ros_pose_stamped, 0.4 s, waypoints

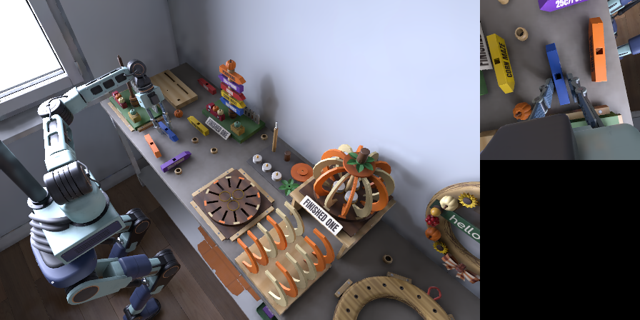R 461 236 27, 1 -39 -92, -100 -4 0, 36. Base. Camera 94 -772 1053, 39 49 -78, 77 -63 -1
pose: {position: {x: 0.4607, y: 0.2356, z: 0.0272}, orientation: {x: 0.707, y: -0.678, z: 0.143, w: 0.140}}
gripper: {position: 0.0355}
base: {forward: 0.0000, left: 0.0000, turn_left: 0.000}

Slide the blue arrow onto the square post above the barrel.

pose: {position: {x: 0.4607, y: 0.2356, z: 0.0273}, orientation: {x: 0.707, y: -0.678, z: 0.143, w: 0.140}}
gripper: {position: 0.0106}
